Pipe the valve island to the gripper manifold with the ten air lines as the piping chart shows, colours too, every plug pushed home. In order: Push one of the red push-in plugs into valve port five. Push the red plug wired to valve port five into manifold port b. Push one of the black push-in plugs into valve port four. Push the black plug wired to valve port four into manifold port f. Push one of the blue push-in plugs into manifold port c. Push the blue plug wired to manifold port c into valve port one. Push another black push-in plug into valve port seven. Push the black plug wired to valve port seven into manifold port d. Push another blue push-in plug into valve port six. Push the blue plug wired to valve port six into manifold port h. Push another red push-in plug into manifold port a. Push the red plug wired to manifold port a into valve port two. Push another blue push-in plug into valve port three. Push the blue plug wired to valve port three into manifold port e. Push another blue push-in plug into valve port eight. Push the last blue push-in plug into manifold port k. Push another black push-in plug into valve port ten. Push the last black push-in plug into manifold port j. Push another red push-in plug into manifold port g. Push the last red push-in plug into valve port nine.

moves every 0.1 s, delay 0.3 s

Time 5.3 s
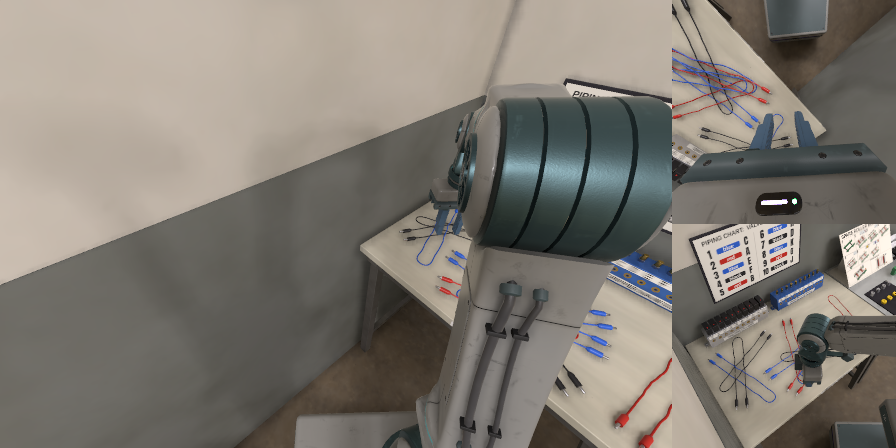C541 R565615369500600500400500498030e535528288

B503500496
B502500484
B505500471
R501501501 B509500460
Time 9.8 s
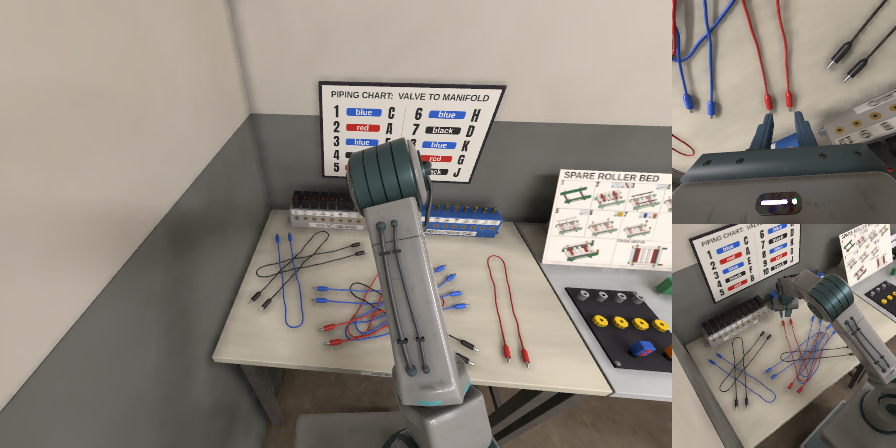C541 R550663413511598516417501555030e518557334

hold
hold
hold
R499511498500499500496
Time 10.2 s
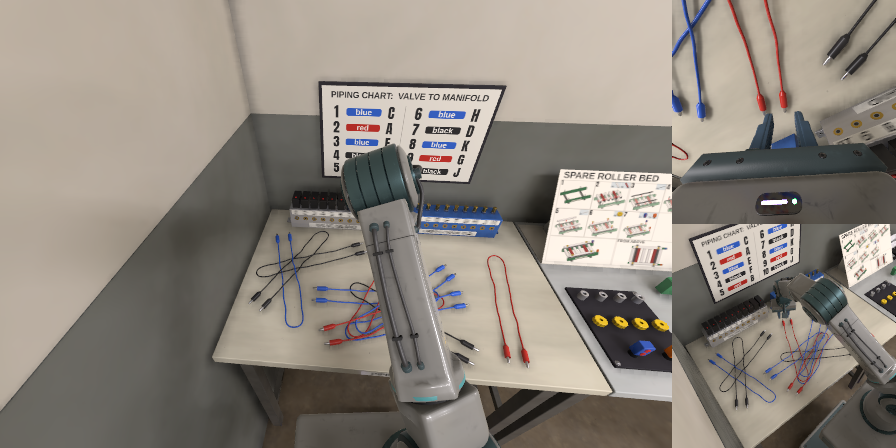C541 R549665416511598516417500556030e516560336

R498524497
R499528498500499500500
R500525499500499500500
R499520499
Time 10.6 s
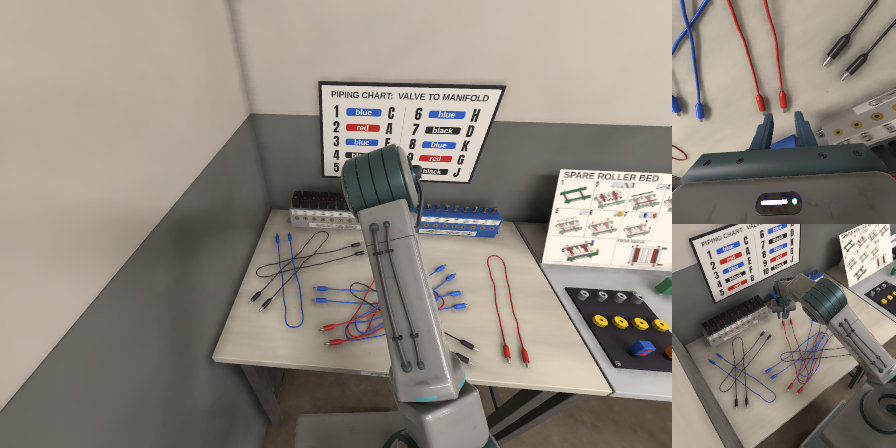C541 R549667415511598516417500555026e516560337

R499515500
R500509499
R501504500
R501503500500499500474
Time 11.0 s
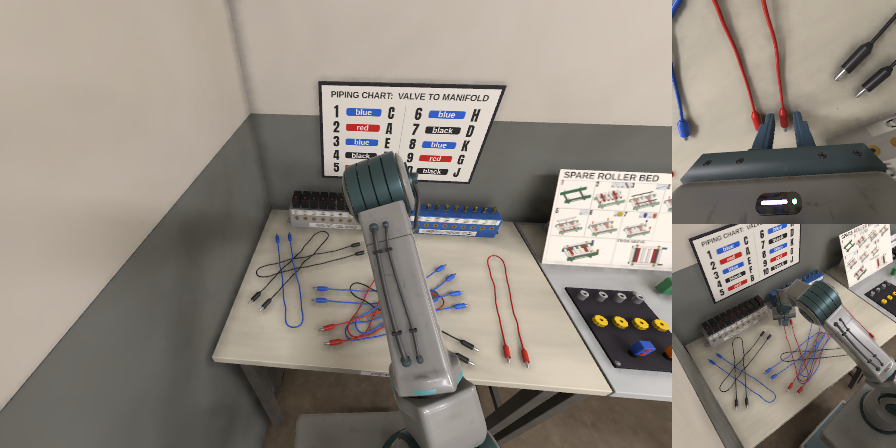C541 R548678414511598516416500554026e517565340

hold
hold
hold
hold
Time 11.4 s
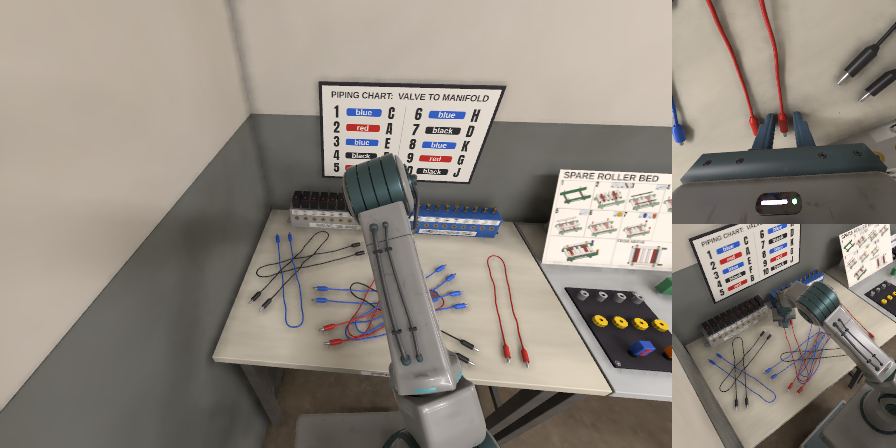C541 R548680415511598517416500554024e517566341

hold
hold
hold
hold
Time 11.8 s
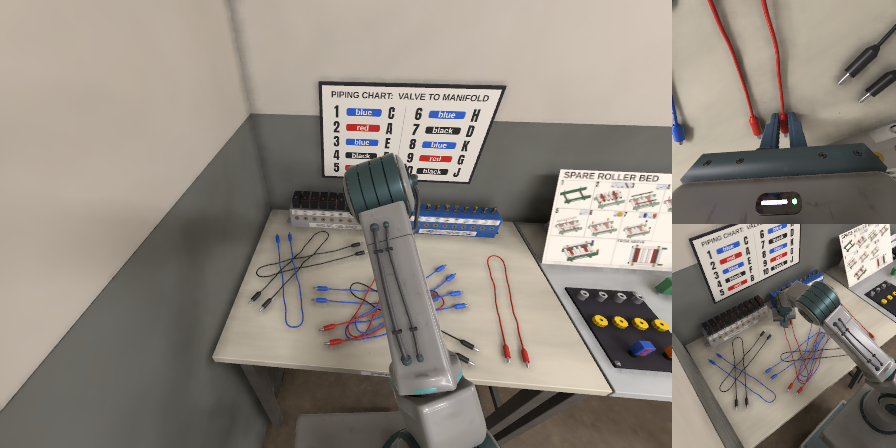C541 R548680415511598517416500554012e517566341

R499488500
R496472501500499500500
R486457503500495500500
R474454505500491500500
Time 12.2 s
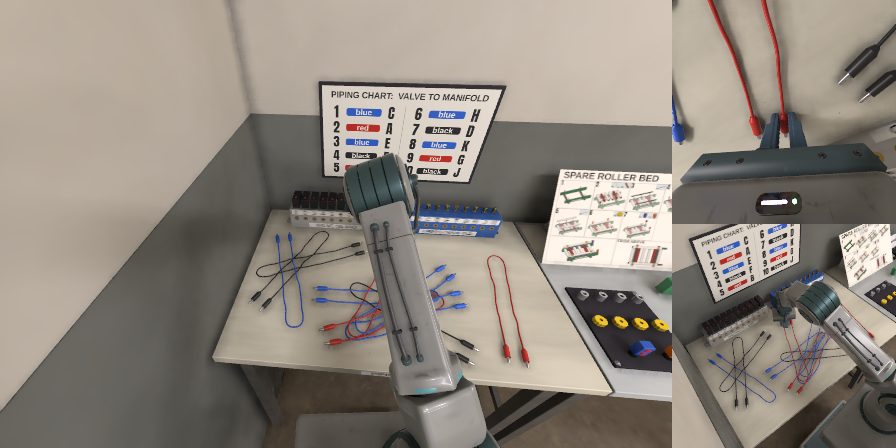C541 R548680415511598517416500554012e517566341

R462461508500488500500
R452472511499486500500
R445482514499485500500
R443488515500485500500e481507499
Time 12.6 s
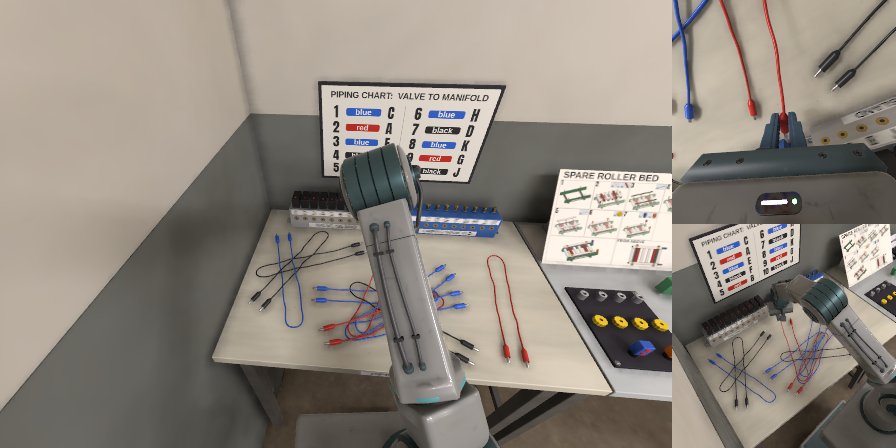C541 R542664416509598518412500547012e515558334

R443494516500486500500e481512503
R444500517500487501500e483517507
R450509517500488501500
R460518516500491500500
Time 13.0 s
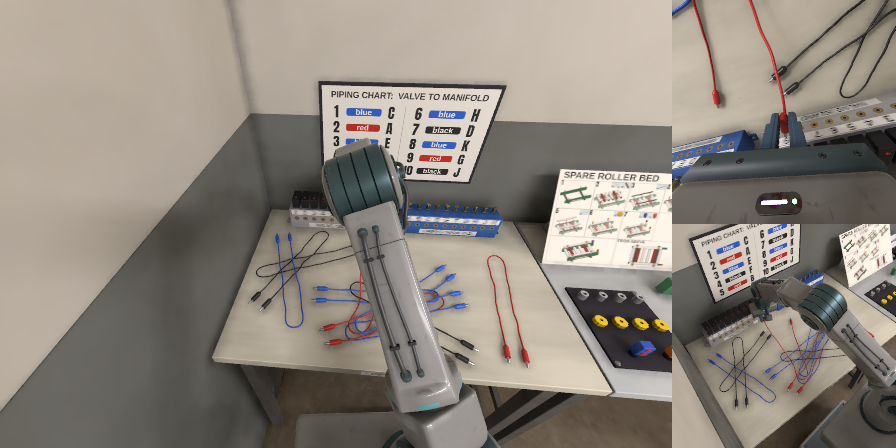C541 R519654421506598518404500527012e508558331

R477526513500495500500
R493531508
R500527504
R500520502
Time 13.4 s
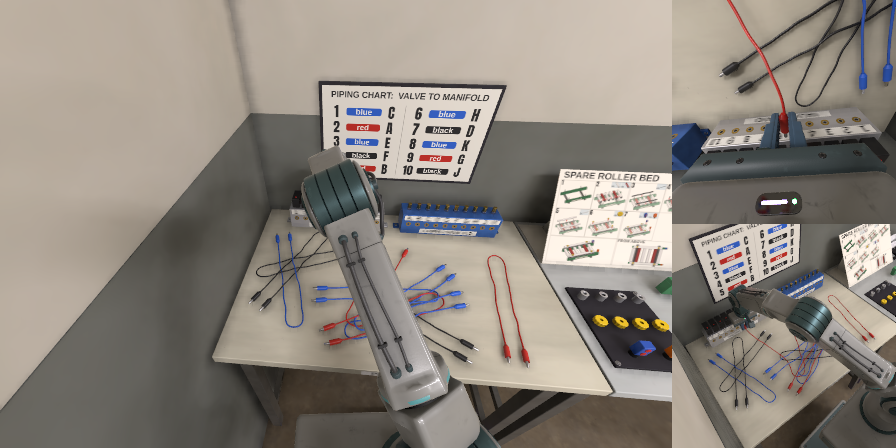C541 R498658429502598518400501510012e501567336

R501511500
hold
hold
R500500500
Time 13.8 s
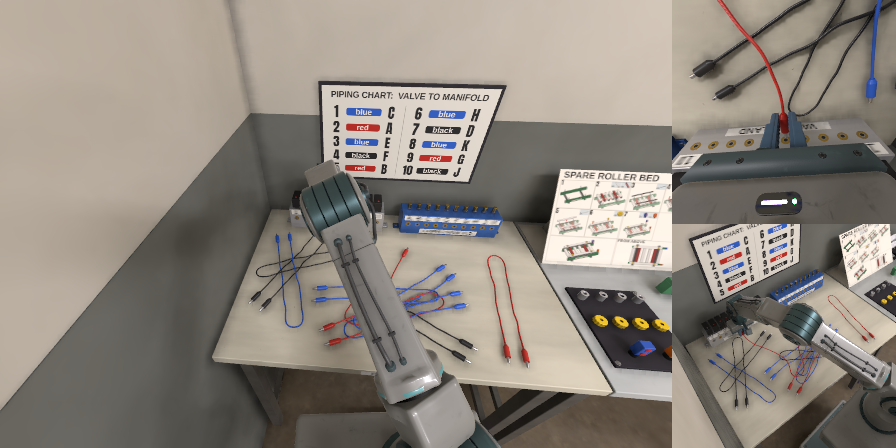C541 R496669431502598518400500508012e500574340

hold
hold
hold
R500499505
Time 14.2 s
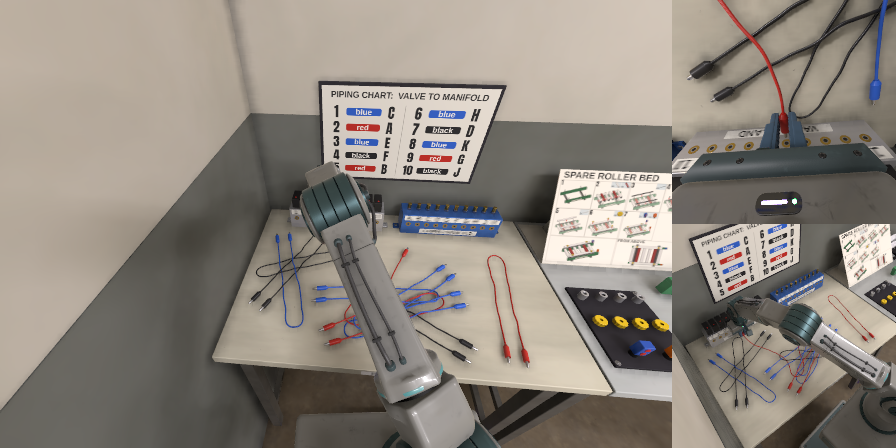C541 R496670431502598519400500508012e500574340

R501499510
R501500512
R501500510
R500500510
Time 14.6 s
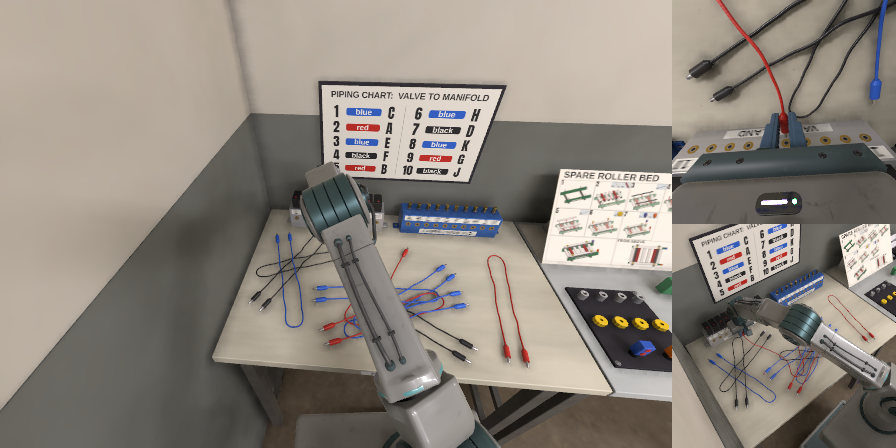C541 R496670432502598519400500508012e500575341

R501500510
R501500511
R500500510
R500500510
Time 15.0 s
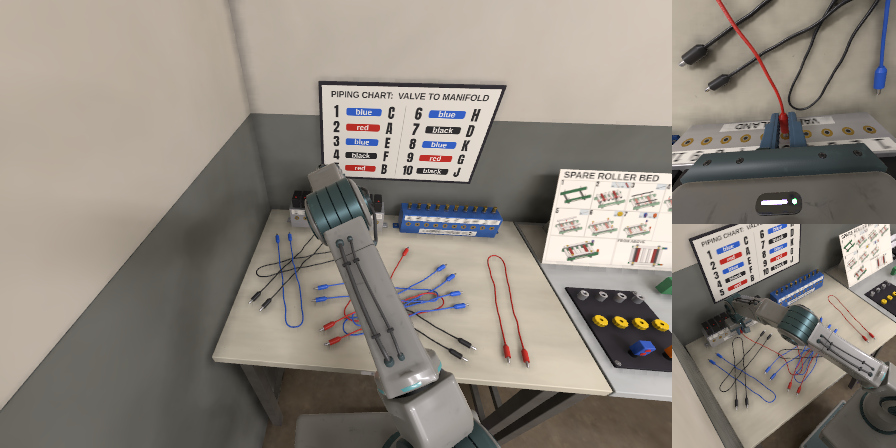C541 R496670436502598518400500509012e501579344

R500500508
R499500501502499501500
R499500498
R499500497
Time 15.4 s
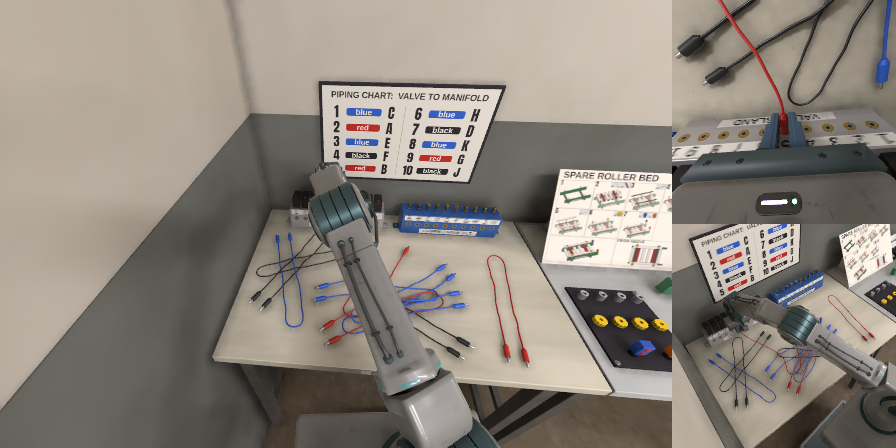C541 R497670439502599517400501509012e502582346

hold
hold
R500500497499500500510
R500500497499500500509
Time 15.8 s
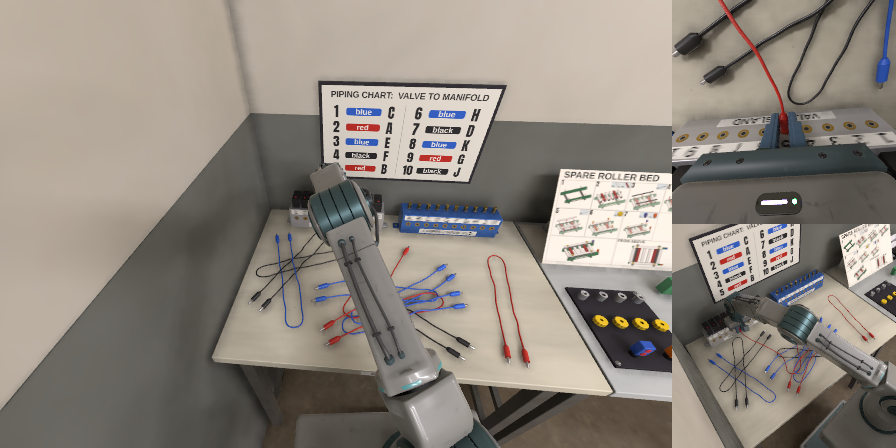C541 R497670438501598519400500508012e502580345

hold
hold
R501497500
R505485497
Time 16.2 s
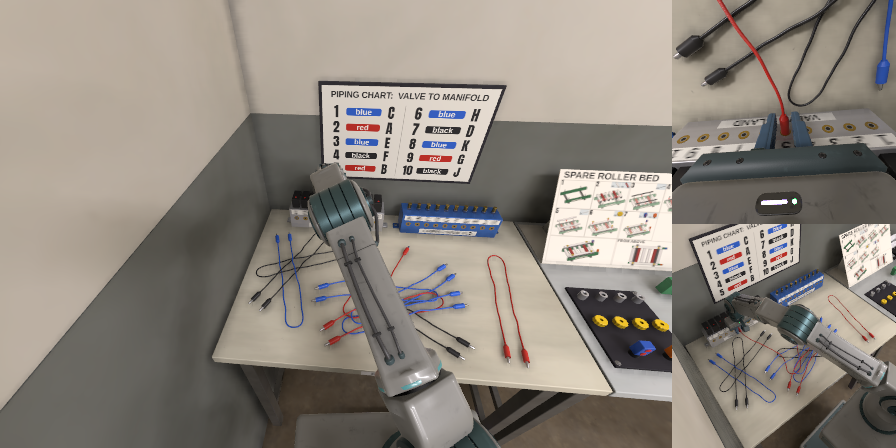C541 R497670438501598519400500508021e502580345

R513473493501501500509
R529470488501506500500
R544476483500510500500
R555486480500513500500
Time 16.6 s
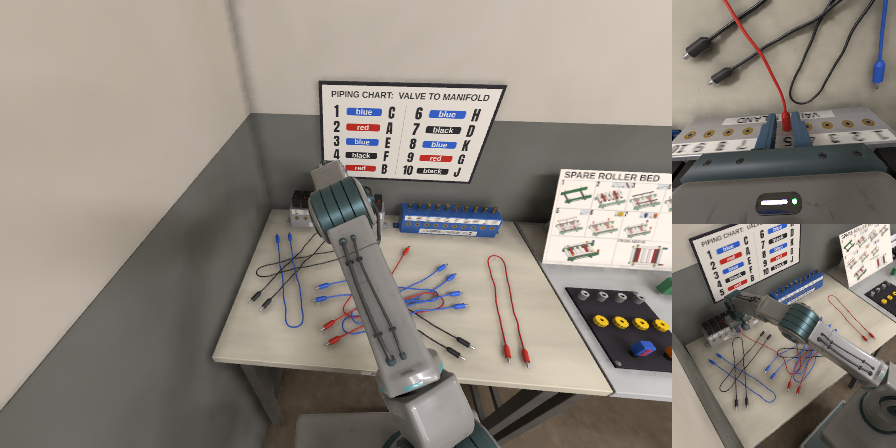C541 R498666436501598519400500508022e503578344

R558494479500515500500e513479490
R558500479500517500500
R558503479500517499500
R557506479499516499500
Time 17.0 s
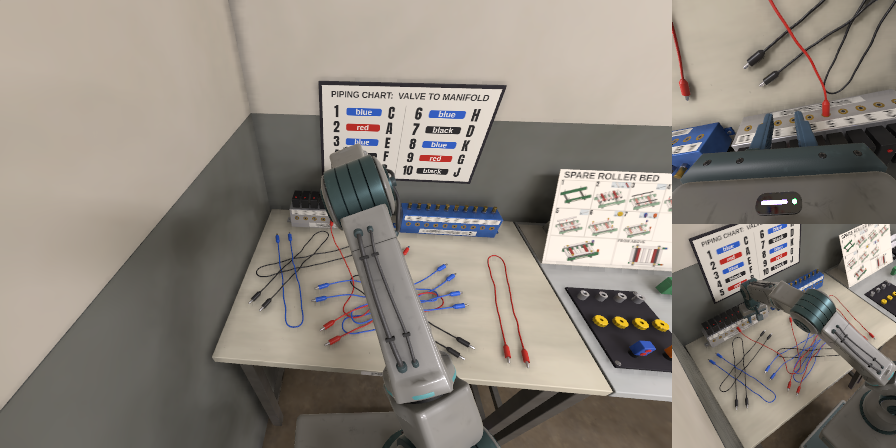C541 R518657429504598519403499524030e509565338

R554508481500514500500
R546511484500512500500
R539510485500509500500
R531510488500506499500
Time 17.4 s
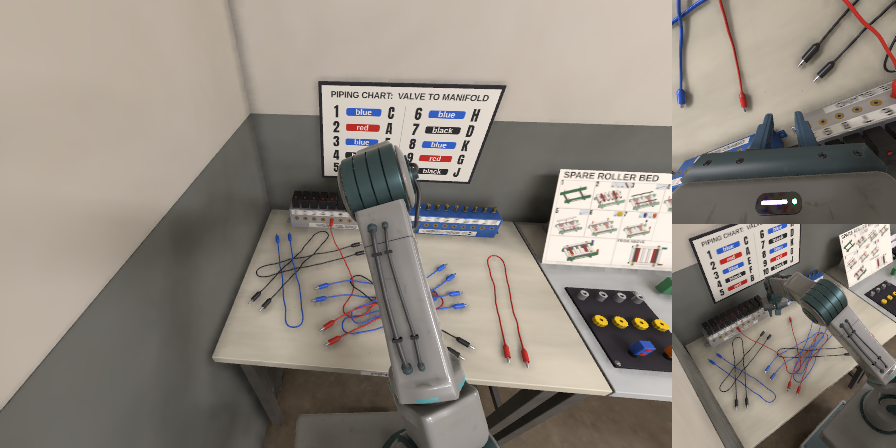C541 R543659420509598517412500547030e515559335

R524508491
R513505495500501500500
hold
hold
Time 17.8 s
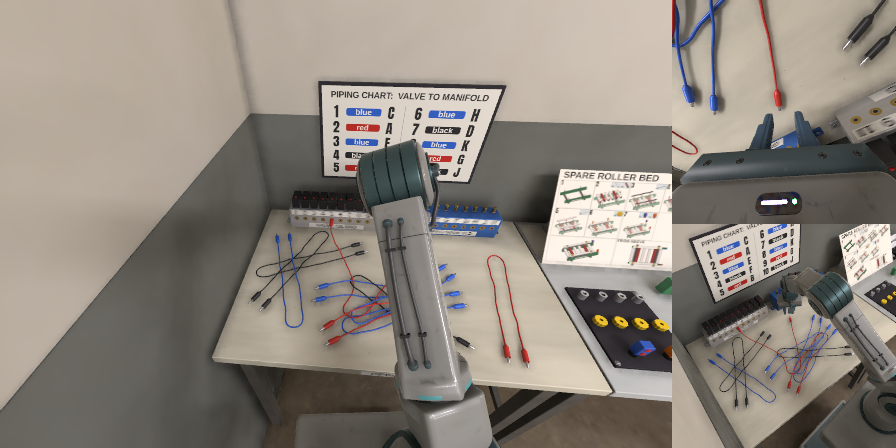C541 R559664414511598517418500557030e521558336

hold
hold
R498512500499499500500
R496524500
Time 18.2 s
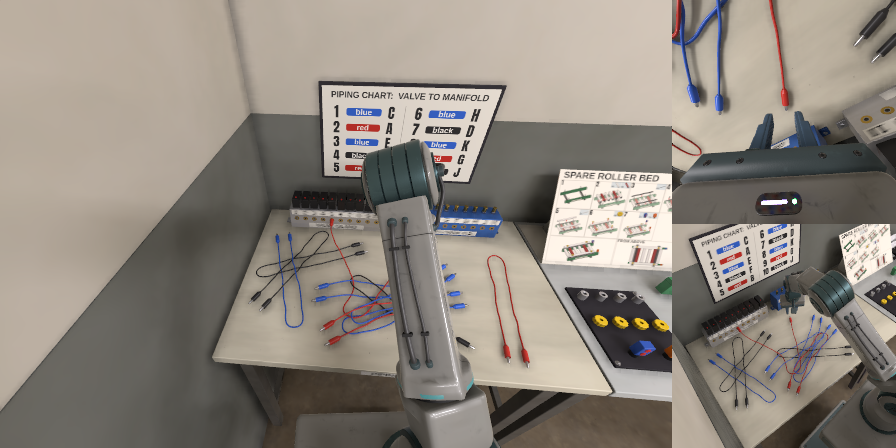C541 R561664413511598517418500558030e523558336

R496528500500499500500
R498525500
R499520500500499500500
R499515500500499500500
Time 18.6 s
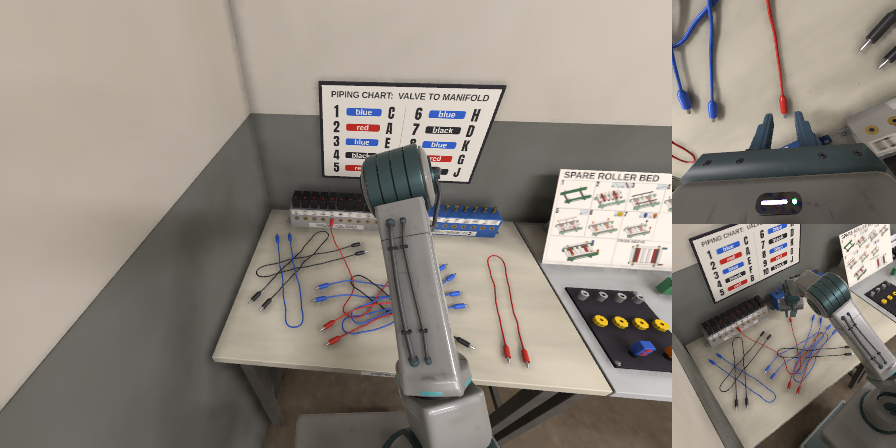C541 R560671413511598516418500557030e523561338

R500508500
R500504499
hold
R500501500
